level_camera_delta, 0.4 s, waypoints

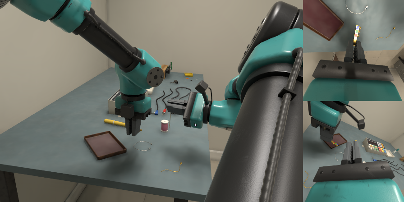R 72 271 702, -93 0 37, 29 -62 73, 4. L -43 334 658, 1 100 0, 92 -1 -38, 6. Camera 437, 1 34 94, 100 -4 0

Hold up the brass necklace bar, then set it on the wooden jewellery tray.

R498500501581499468497 L548429515500499500494
